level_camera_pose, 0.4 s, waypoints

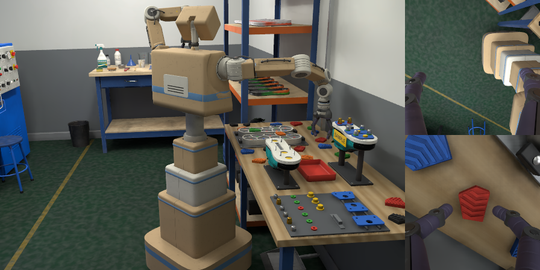R 608 615 1918, 0 100 0, -67 0 75, 55, tips 0 -36 146, 0 36 147. L -103 264 2461, 0 100 0, 68 0 -73, 126, tips 0 75 146, 0 -74 147. Base. Camera 649, -1 30 95, 100 2 0
R652654730500600500433500575055t500500500i500500500 L474566865500600500568500427126t500500500i500500500 B500500500

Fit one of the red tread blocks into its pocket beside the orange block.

R652654730501600500434500575052t500503500i500497500
